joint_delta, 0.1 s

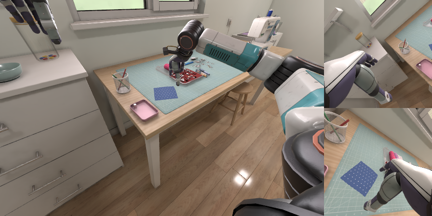R joints 69 75 -49 103 61 -81 48, 558 -439 892, -6 4 -100, 91 -41 -7, 65, tips 15 -10 122, 16 103 119, 6 36 87, -9 31 78, -19 32 71. L joints 128 16 -80 93 83 -98 76, 523 -51 1134, 0 0 -100, -100 0 0, 93, tips 15 10 122, 21 -103 119, 4 -105 123, -13 -106 119, -28 -102 98. Torso joints 266. Camera 149 -51 1179, 60 -46 -65, -61 -79 0

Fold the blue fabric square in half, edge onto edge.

R518461481500446483545501t500500500i500500500m500500501r500500501l501500500 L500500500500500500500500
